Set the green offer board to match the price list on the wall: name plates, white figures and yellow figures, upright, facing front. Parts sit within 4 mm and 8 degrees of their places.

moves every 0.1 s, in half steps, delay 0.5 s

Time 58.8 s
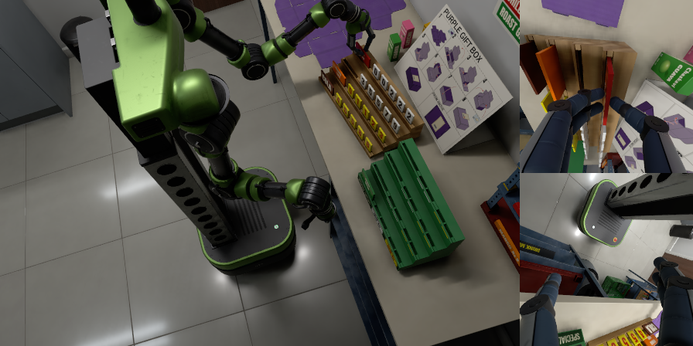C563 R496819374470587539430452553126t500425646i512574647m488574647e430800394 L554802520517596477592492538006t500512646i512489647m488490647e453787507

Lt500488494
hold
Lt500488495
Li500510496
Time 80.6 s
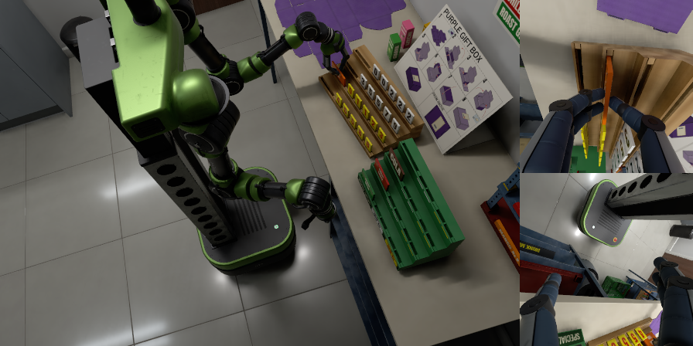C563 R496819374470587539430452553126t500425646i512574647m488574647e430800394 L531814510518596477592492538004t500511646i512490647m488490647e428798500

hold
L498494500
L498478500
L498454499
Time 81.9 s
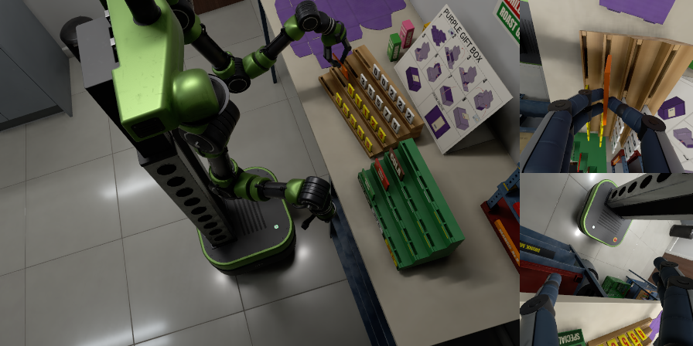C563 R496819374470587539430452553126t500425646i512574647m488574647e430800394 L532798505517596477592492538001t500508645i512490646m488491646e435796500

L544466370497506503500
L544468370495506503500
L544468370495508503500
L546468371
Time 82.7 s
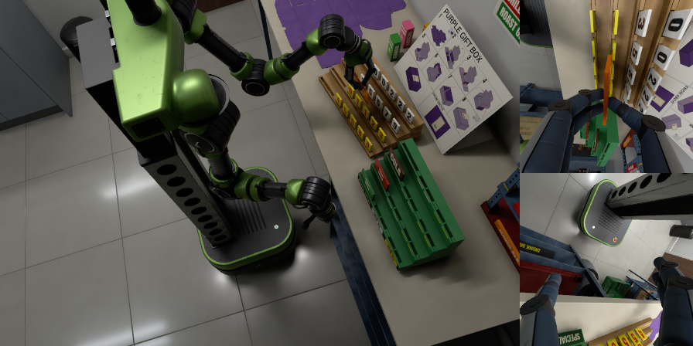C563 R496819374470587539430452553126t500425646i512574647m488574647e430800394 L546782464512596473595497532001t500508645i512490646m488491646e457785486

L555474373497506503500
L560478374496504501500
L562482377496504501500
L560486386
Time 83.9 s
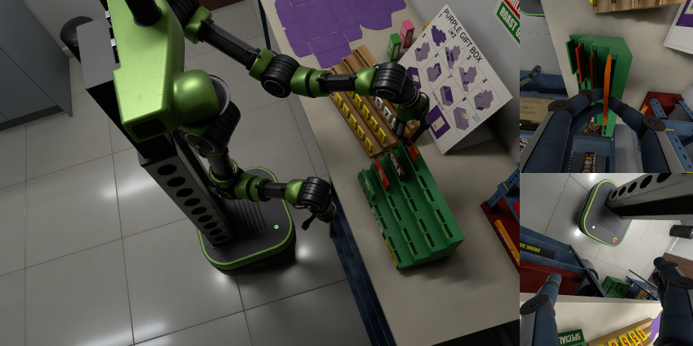C563 R496819374470587539430452553126t500425646i512574647m488574647e429800394 L573772402505595469597503523001t500509645i512490646m488491646e481749455

L496498501
hold
hold
L497498505
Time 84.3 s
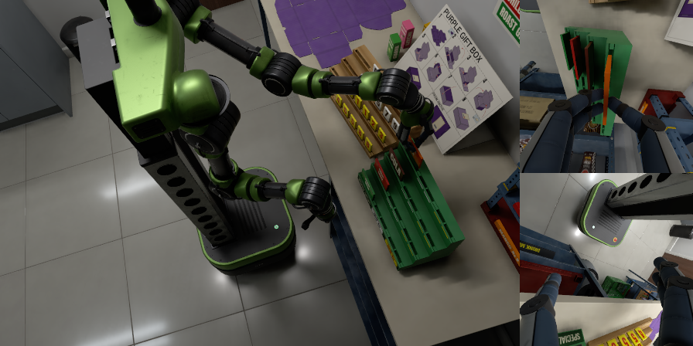C563 R496819374470587539430452553126t500425646i512574647m488574647e429800394 L575773400505595468597502523001t500509645i512490646m488491646e482745453

hold
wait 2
L496508501500504500500
L498518500500506498500
L497522505
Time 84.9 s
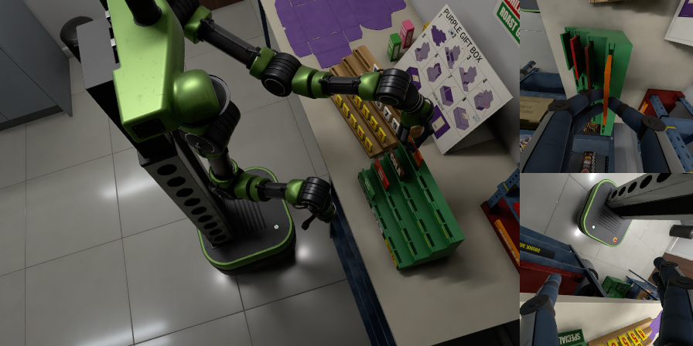C563 R496819374470587539430452553126t500425646i512574647m488574647e429800394 L575773400506595468597502524001t500509645i512490646m488491646e482745453

L496518507
L496512507t500489495i500511495
L495510503502500500500
L496514499506500499500
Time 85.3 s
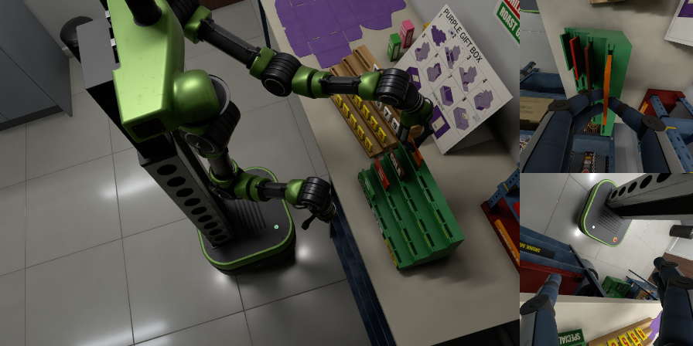C563 R496819374470587539430452553126t500425646i512574647m488574647e429800394 L575774400505595468597502523001t500509645i512490646m488491646e482745454

L497518495508500500500
L497514497508500500500
L498506499
hold
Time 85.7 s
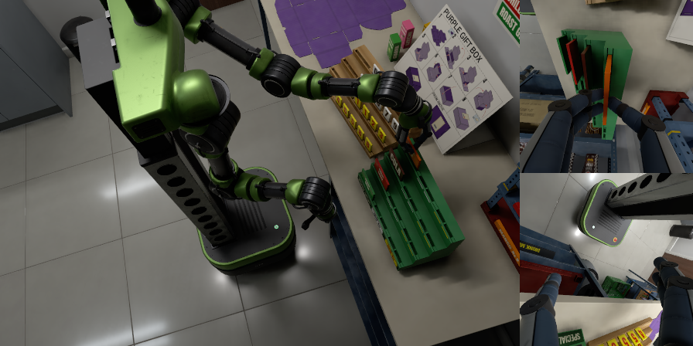C563 R496819374470587539430452553126t500425646i512574647m488574647e429800394 L575778401505595468598502521001t500509645i512490646m488491646e481747455

hold
L496498501t500492497i500508497m500509496
Lt500497499i500503499m500503499
L496494501t500501500i500499500m500499500
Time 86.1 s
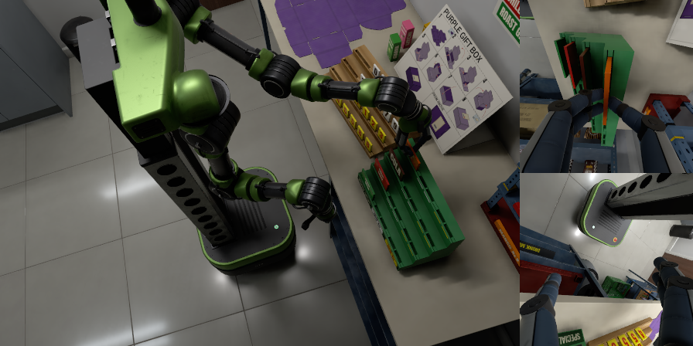C563 R496819374470587539430452553126t500425646i512574647m488574647e429800394 L575780400505596472598501521001t500509645i512491646m488491646e481747453

L496490501t500502500i500498500m500498500
L496472501t500503500i500497500m500497500
L495458503t500499500i500500499m500501500
L492456516t500504500i500496500m500496500
L486470536t500505500i500496500m500495500
L479492567500498498500t500506500
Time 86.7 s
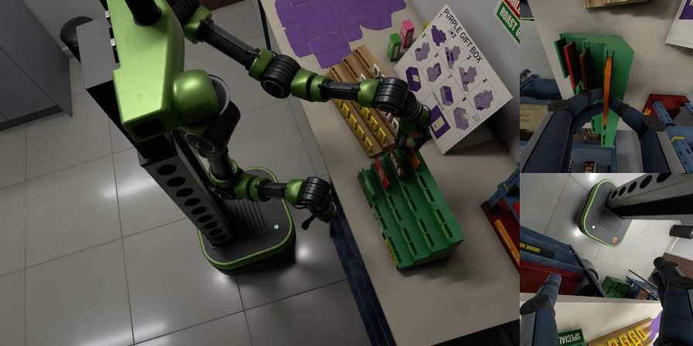C563 R496819374470587539430452553126t500425646i512574647m488574647e429800394 L575780400505596472598501521003t500510645i512490646m488490647e481746453

L472508595500494498500i500497500
L467524617501492496500m500498500
L463530626501490496500t500501500
L464536628503488495500
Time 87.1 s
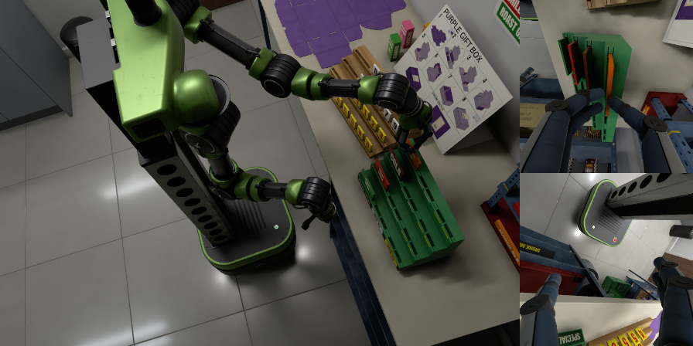C563 R496819374470587539430452553126t500425646i512574647m488574647e429800394 L575775400506596472598500521007t500512645i512488646m488489647e481745453

L464538628503486495500
L466542628503486495500
L468544629503486495500
L472548628503488495500
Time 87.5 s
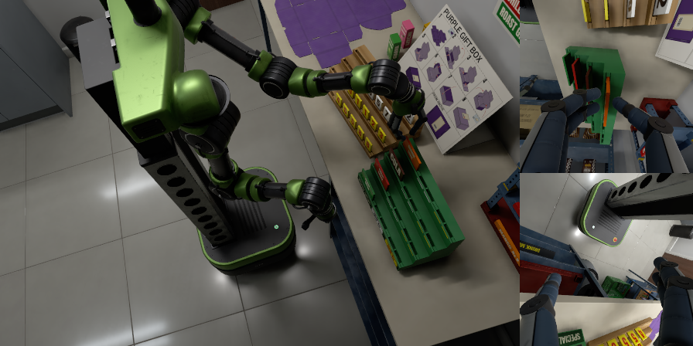C563 R496819374470587539430452553126t500425646i512574647m488574647e429800394 L571775414508596472597499524017t500517645i512483646m488484647e478756460

L475550626503490497500
L479552616503492497500
L484552603
L488550577
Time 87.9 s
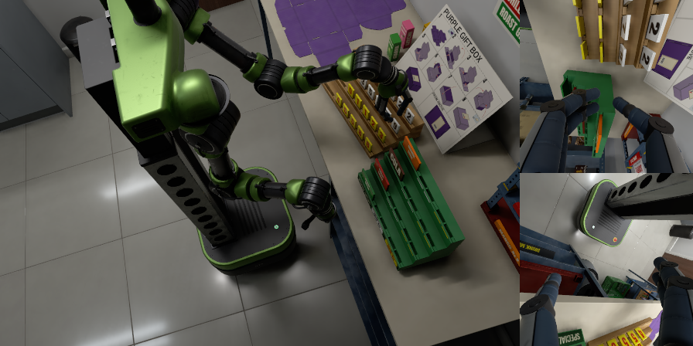C563 R496819374470587539430452553126t500425646i512574647m488574647e430800394 L566782435513596474595495531018t500518645i512483646m488483647e471771471

L492542551
L495528528
hold
hold
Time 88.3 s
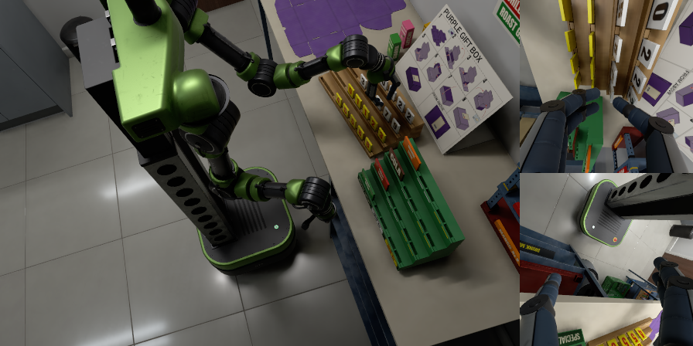C563 R496819374470587539430452553126t500425646i512574647m488574647e430800394 L563790456517596477593493536018t500518645i512483646m488483647e463780481

hold
hold
hold
hold
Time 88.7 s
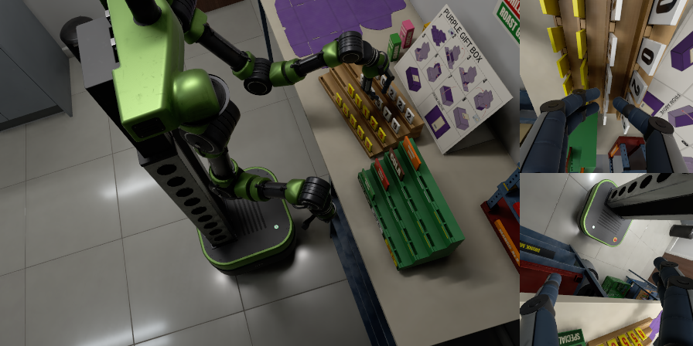C563 R496819374470587539430452553126t500425646i512574647m488574647e430800394 L562798467517596477592492537018t500518645i512483646m488483647e459784486

L498498499
hold
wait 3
L497498505500498500500 B500499499
L496498507 B500499497
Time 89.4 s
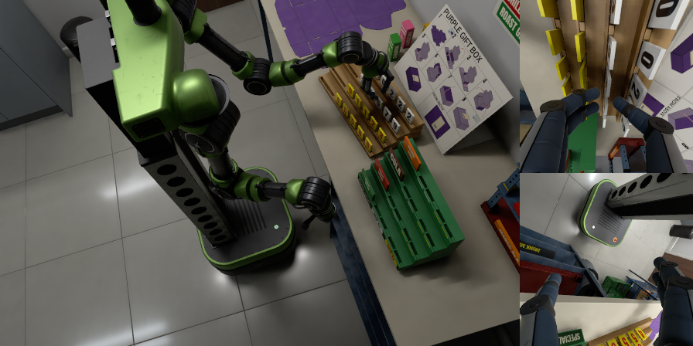C563 R496819374470587539430452553126t500425646i512574647m488574647e430800394 L562799467517596477592492537018t500518645i512483646m488483647e459784486

L493498514 B500499496
L492498518500496500500 B501499494
L490498525 B501499492
L489498530500494500500 B501499490
L488500534500494500500 B501499488
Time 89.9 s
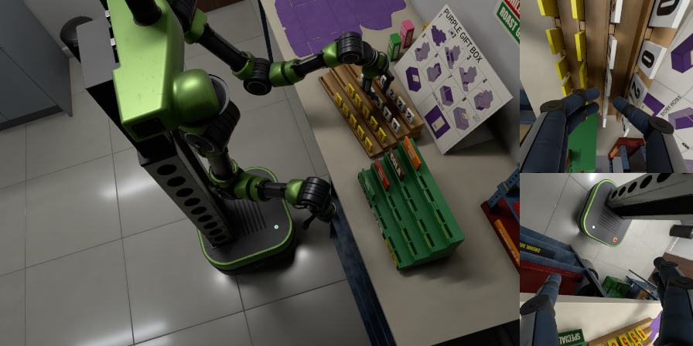C563 R496819374470587539430452553126t500425646i512574647m488574647e430800394 L562799467517596477592492538018t500518645i512483646m488483647e459784486

L485498539500494500500 B501498486
L484498543500494500500 B501497485
L483498547500492500500 B501497484
L482498552500490500500 B501497482
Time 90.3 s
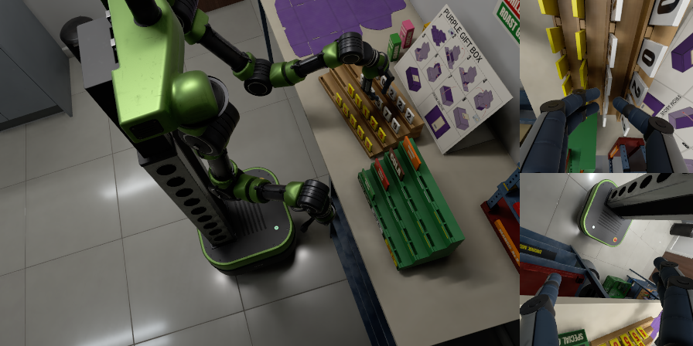C563 R495819372471587540431452554126t500425646i512574647m488574647e429800393 L562798467517596477592492538018t500518645i512483646m488483647e459785486

L481500556500490500500 B501498481
L478500561500490500500 B502497480
L477498565500490500500 B502497479
L477498567500490500500 B502497477
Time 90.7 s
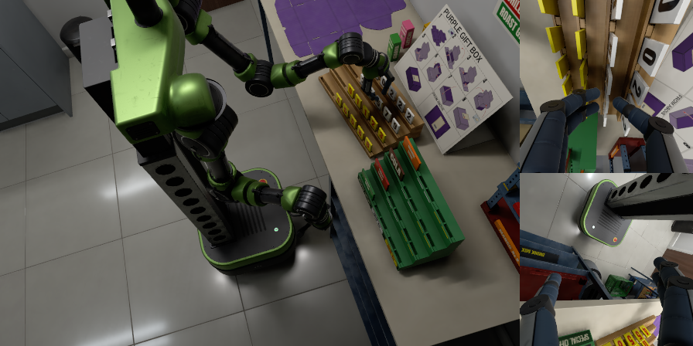C563 R493819368473587541433452557126t500425646i512574647m488574647e428800391 L562798466517596477593492537018t500518645i512483646m488483647e460786485

L476500568500488500500 B502497476
L474498570500488500500 B502496476
L475498572500488500500 B502496476
L475498574500488500500 B502496475
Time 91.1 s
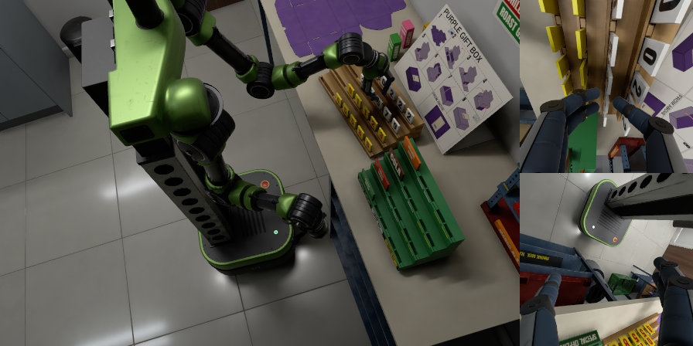C563 R490819362475587543436452560126t500425646i512574647m488574647e427800389 L562798466517596477592492537018t500518645i512483646m488483647e461788485

L474498577502488500500 B502496474
L474500577502488500500 B502496474
L474500577500488500500 B502497474
L474498577500486500500 B502497475
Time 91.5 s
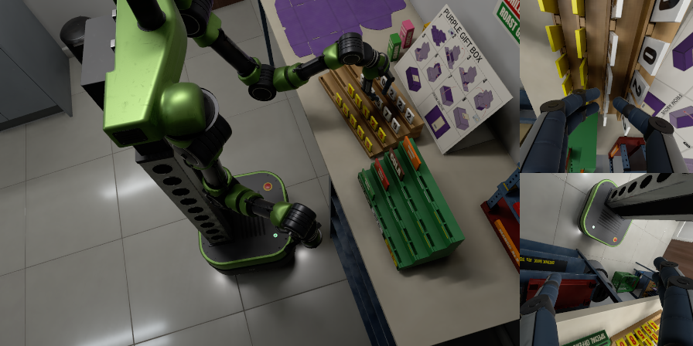C563 R486819355478587544441452565126t500425646i512574647m488574647e425800387 L562798466517596477592492537018t500518645i512483646m488483647e462790484

L474500577500486500500 B502496475
L473498575500488500500 B502496475
L475500572500488500500 B502496475
L476498570500488500500 B502497476
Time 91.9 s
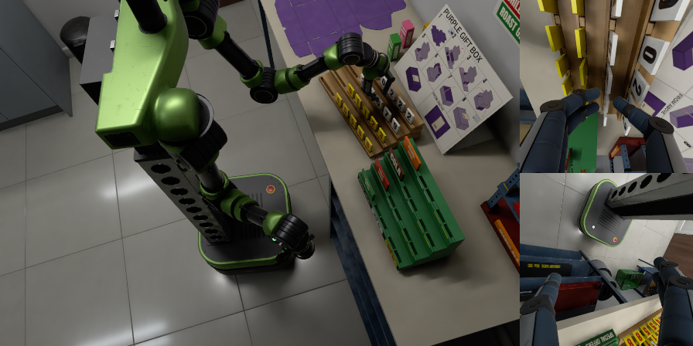C563 R481819348481587546446452569126t500425646i512574647m488574647e422800384 L562798466517596477593492537018t500518645i512483646m488483647e463792482

L476498570500488500500 B502496477
L477498567500488500500 B501497478
L479500565502490500500 B501497479
L480498561502490500500 B501497480
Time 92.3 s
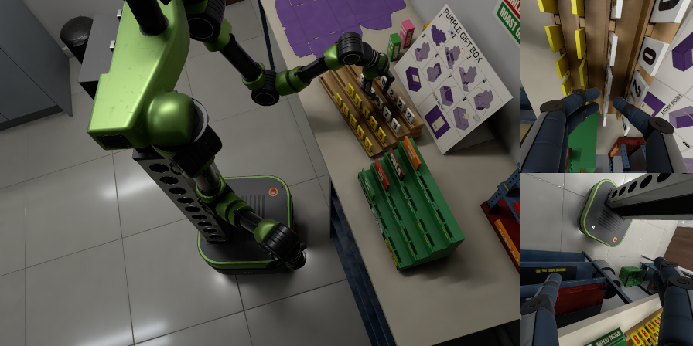C563 R476819341485587547451452573126t500425646i512574647m488574647e420800382 L562798466517596477592492537018t500518645i512483646m488483647e464794481

L479500557500492500500 B502497481
L482498552500492500500 B502497483
L483498547500492500500 B502498484
L484500545500492500500 B501498486
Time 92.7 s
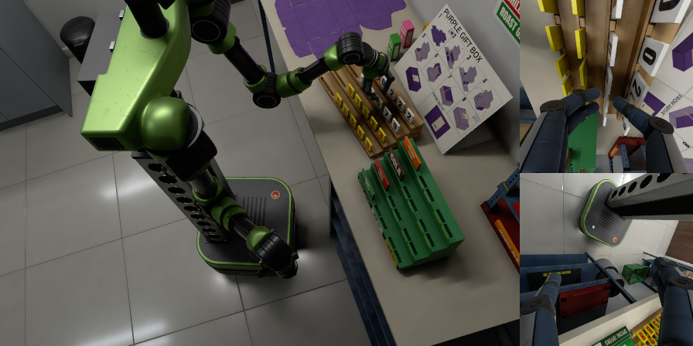C563 R470819336488587548456452576126t500425646i512574647m488574647e417800379 L562798466518596477592492538018t500518645i512483646m488483647e465795479

L485500539500492500500 B501498487
R496498501 L486500536 B500498489
L489498530500496500500 B500499491
L491498523500496500500 B500499493
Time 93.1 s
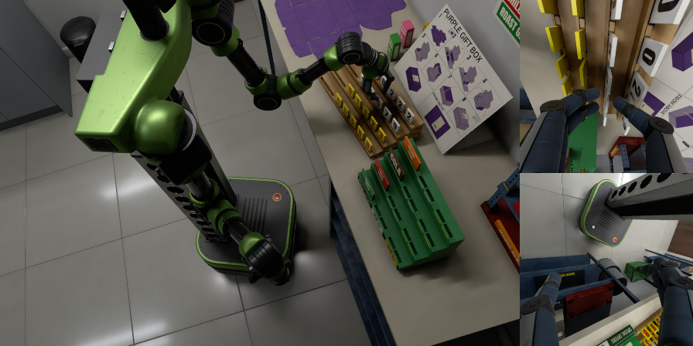C563 R466819331490587549460452578126t500425646i512574647m488574647e415800378 L562798467518596477592492537018t500518645i512483646m488483647e465796477

L492498518 B501499494
L495500512
L496500507 B501500498
hold
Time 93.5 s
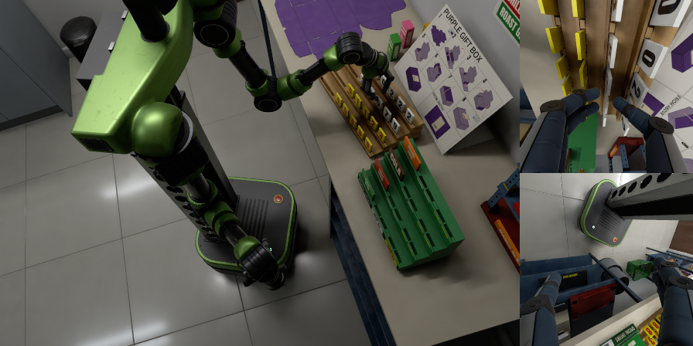C563 R462819329492587549462452579126t500425646i512574647m488574647e413800377 L561799467518596477592492538018t500518645i512483646m488483647e465797476

hold
hold
L498498500
hold
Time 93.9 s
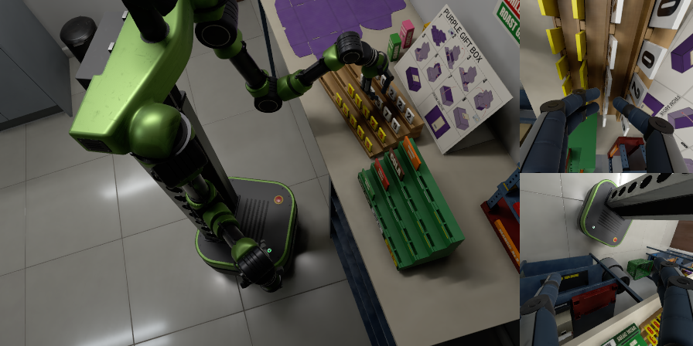C563 R461819327493587549464452580126t500425646i512574647m488574647e412800376 L561798467518596477592492538018t500518645i512483646m488483647e465797476

hold
L502512500
L504524501
L504534501
L502536501
L500536502
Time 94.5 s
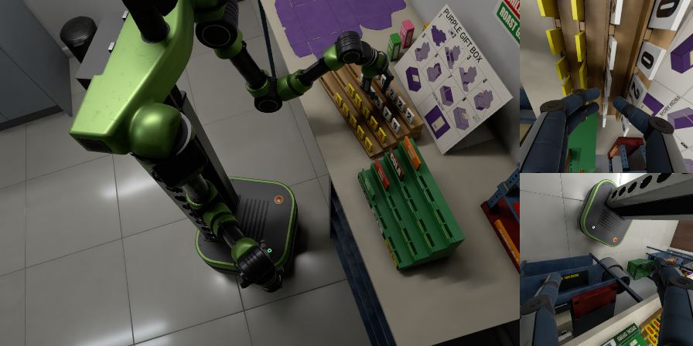C563 R461819327493587549464452580126t500425646i512574647m488574647e413800376 L561798468518596477592492538018t500518645i512483646m488483647e465797476

L498534500500500500500
L498524500
hold
hold
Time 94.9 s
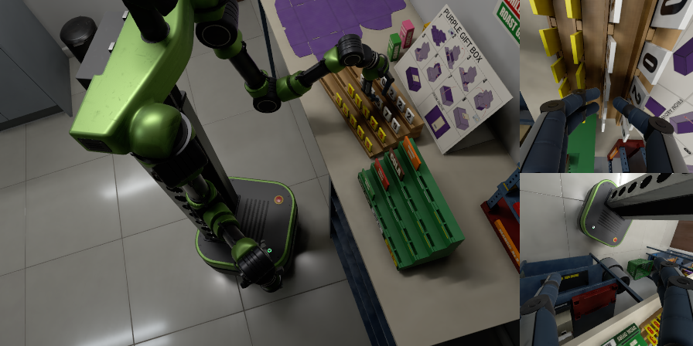C563 R461819327493587549464452580126t500425646i512574647m488574647e413800376 L562802468517596477592492538018t500518645i512483646m488483647e464797476

Lt500496500i500503500m500504500
Lt500495500i500504500m500505500
L498500500m500505500
Lt500495500i500504500m500505500
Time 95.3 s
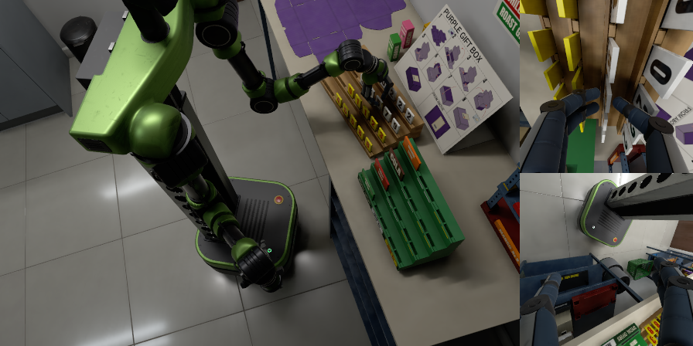C563 R461819327493587549464452580126t500425646i512574647m488574647e413800376 L562808468517596477592493538018t500518645i512483646m488483647e461798476

Lt500495500i500504500m500505500
Lt500495500i500504500m500505500
Lt500498500i500504500m500506500
Li500501500m500502499
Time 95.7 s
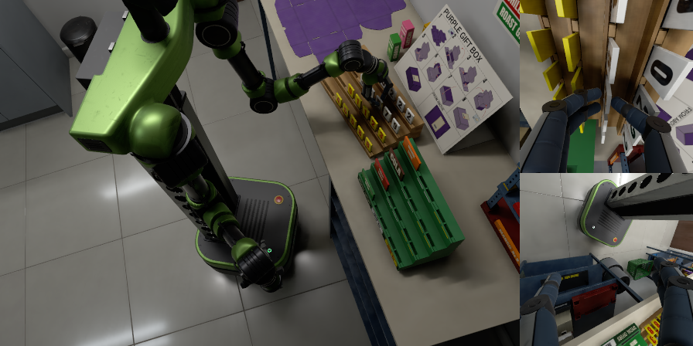C563 R461819327493587549464452580126t500425646i512574647m488574647e413800376 L562808468517596477592492538013t500515645i512485646m488486647e461798476

Lt500493497i500503498m500505497
Lt500488494i500507497m500508496
Lt500485493i500509496m500511495
Lt500487493
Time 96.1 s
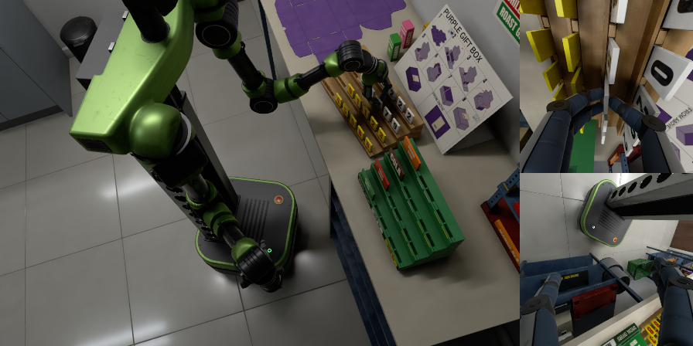C563 R461819327493587549464452580126t500425646i512574647m488574647e413800376 L562808468517596477592492538004t500510646i512489647m488490647e461798476

Lt500487494i500510496
hold
L498494500m500512495
L498478500
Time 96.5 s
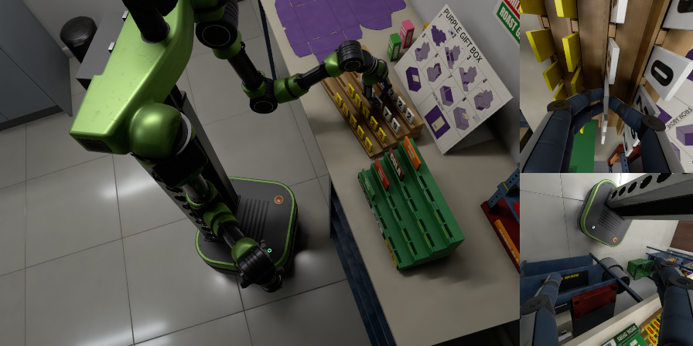C563 R461819327493587549464452580126t500425646i512574647m488574647e413800376 L562808468517596477592492538002t500509645i512490646m488491647e461798476

L496456499
L494440491
L486434479
L475440450
L462452421499502502500
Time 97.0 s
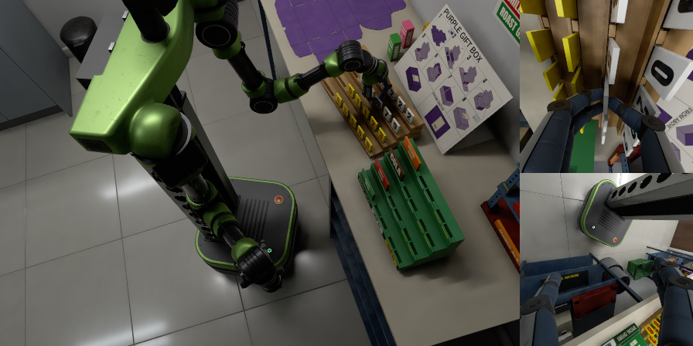C563 R461819327493587549464452580126t500425646i512574647m488574647e413800376 L562808468517596477592492538001t500508645i512490646m488491647e461798476

L452470397497504503500
L446480381497506503500
L445492376496506501500
L444498374494508501500
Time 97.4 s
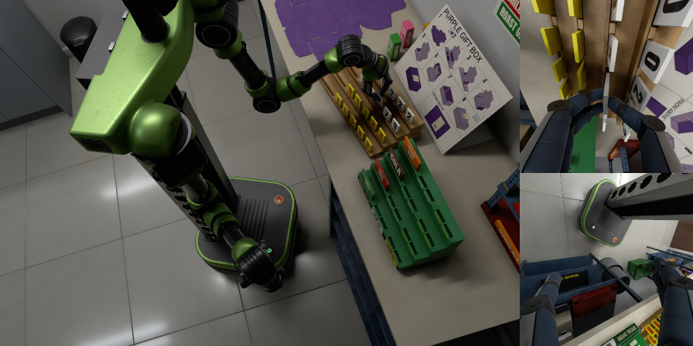C563 R461819327493587549464452580126t500425646i512574647m488574647e413800376 L562800466518596477592492538001t500508645i512490646m488491647e465797475

L444502374495508503500
L446504373493508504500
L450506372495508503500
L454508371495508503500
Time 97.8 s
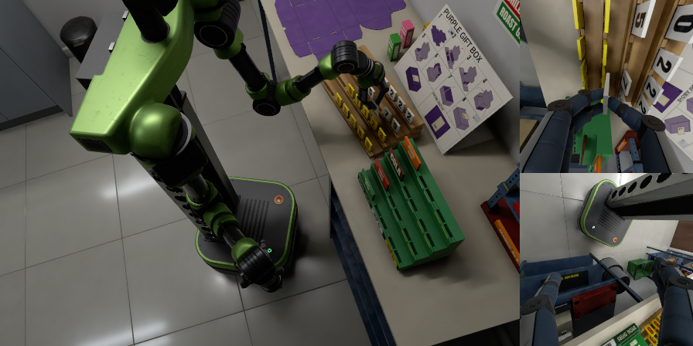C563 R461819327493587549464452580126t500425646i512574647m488574647e413800376 L555794451516596476593493536001t500508645i512490646m488491647e465797471

L459510368495508503500
L467510366493508504500
L477514366493508504500
L490516367492506502500
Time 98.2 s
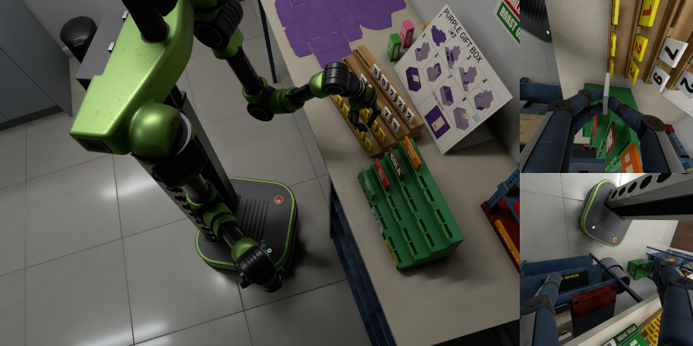C563 R461819327493587549464452580126t500425646i512574647m488574647e413800376 L545794430514595473594495533001t500508645i512490646m488491647e461798467

L509520368494506501500
L526522372494506501500
L546524377495506503500
L560528386495506503500
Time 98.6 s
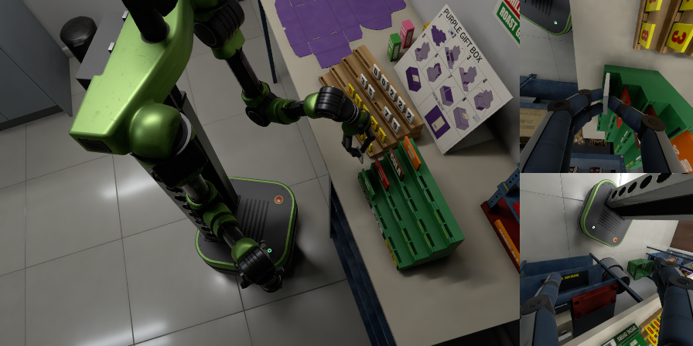C563 R461819327493587549464452580126t500425646i512574647m488574647e413800376 L538796408511595470596498528001t500508645i512490646m488491647e461797461

L567528397
L562530410
L549530432498502499500
L534528455
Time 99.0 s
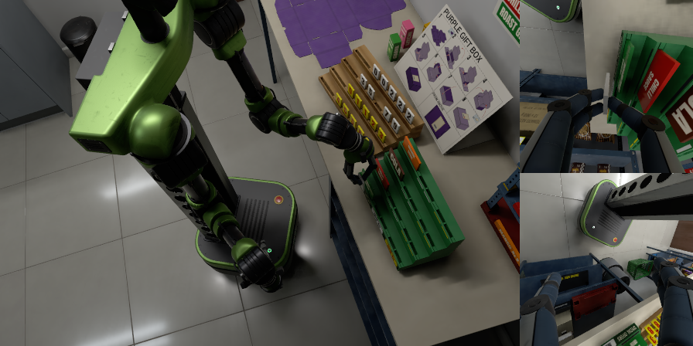C563 R461819327493587549464452580126t500425646i512574647m488574647e413800376 L538799385508594467597500525001t500508645i512490646m488491647e466793451

L519520479
Lt500489495
hold
hold
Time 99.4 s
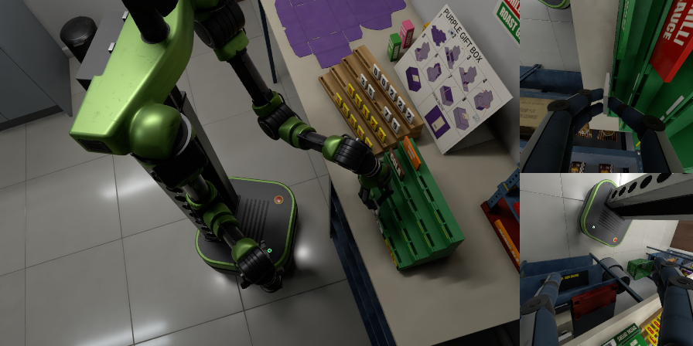C563 R461819327493587549464452580126t500425646i512574647m488574647e412800376 L547803368506593465597503522001t500508645i512490646m488491647e474786440

hold
L499498502
hold
L499498504
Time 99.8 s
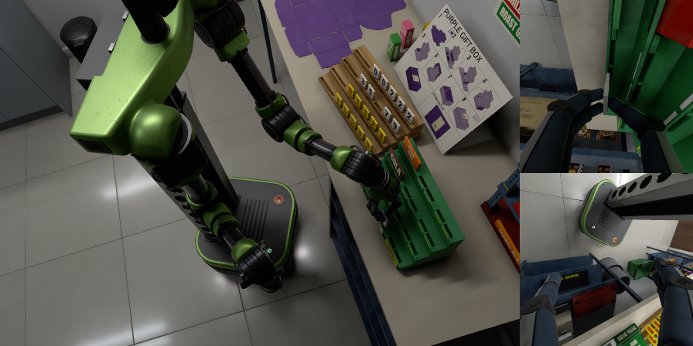C563 R461819327493587549464452580126t500425646i512574647m488574647e412800376 L552808360506593464598502522001t500508645i512490646m488491647e477784436

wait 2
L500502502500504498500
L502508501499508496500
L502514501
L499518504
L498516507
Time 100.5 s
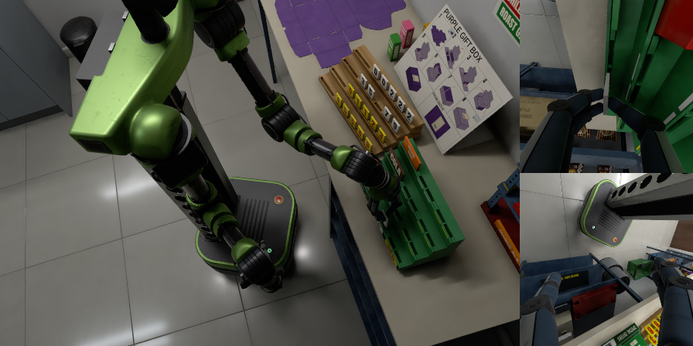C563 R461819327493587549464452580126t500425646i512574647m488574647e412800376 L553808360506593464598502522001t500508645i512490646m488491647e477784437

L496514509
L498510507502500500500
L496510501506500501500
L499514494513500501500
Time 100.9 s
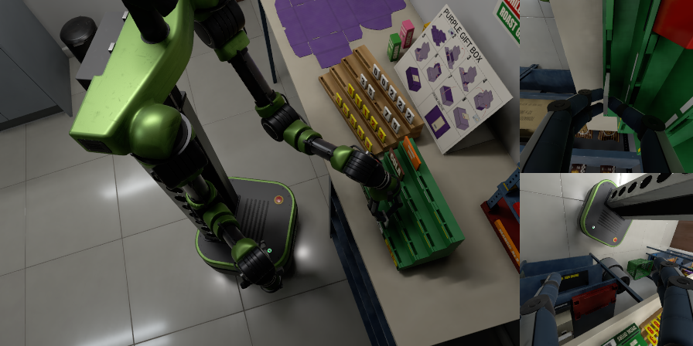C563 R461819327493587549464452580126t500425646i512574647m488574647e412800376 L553810360506593464598501518001t500508645i512490646m488491647e477784437

L500518492517500502500
L501514494
hold
L498500500502500500500
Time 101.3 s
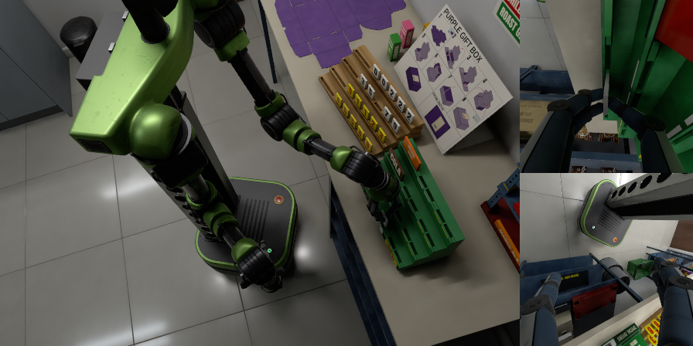C563 R461819327493587549464452580126t500425646i512574647m488574647e412800376 L553812361506593464598501518001t500508645i512490646m488491647e476785438

hold
hold
hold
Lt500494498i500505498m500506498
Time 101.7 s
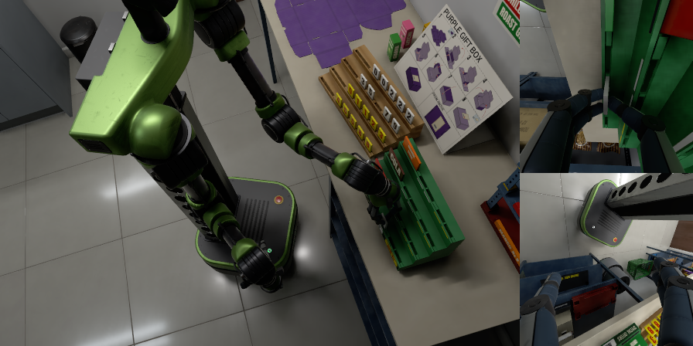C563 R461819327493587549464452580126t500425646i512574647m488574647e412800376 L553815359505596472598500518001t500508645i512490646m488491647e477783435

L497498503t500501500i500501500m500501500
L497494503t500502500i500498500m500499500
L497488503t500502500i500497500m500497500
L497468503t500503500i500496500m500496500
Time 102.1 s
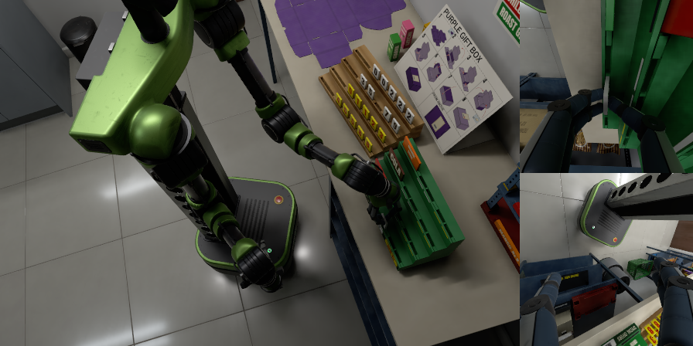C563 R461819327493587549464452580126t500425646i512574647m488574647e412800376 L553815359506596472598500518001t500508645i512490646m488491647e477783435

L497446505t500499500i500500499m500500499
L492426525t500505500i500496500m500494500
L486420551500496500500t500505500i500497500m500495500
L476430588501494498500
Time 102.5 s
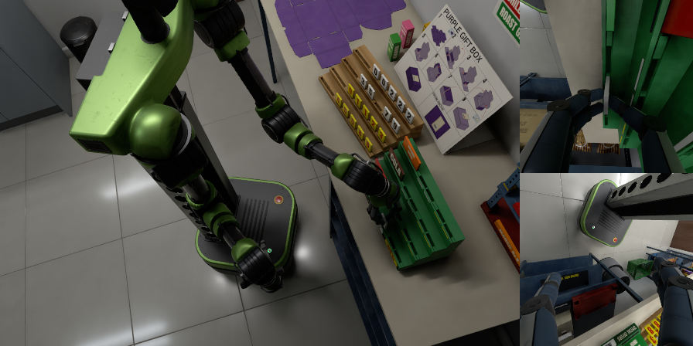C563 R461819327493587549464452580126t500425646i512574647m488574647e412800376 L553815359505596472598500518005t500511645i512489646m488490647e477783435

L471442614501492498500t500503500
L465460634501492498500
L467470642501490498500
L474480646501490498500
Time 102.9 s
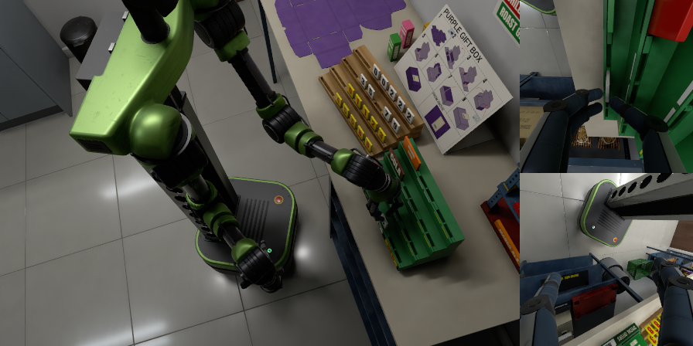C563 R461819327493587549464452580126t500425646i512574647m488574647e412800376 L552806361506596472598499518011t500514645i512486646m488486647e478782434

L489484647503488497500
L507488647503488497500
L525490644503488495500
L544496637503488495500
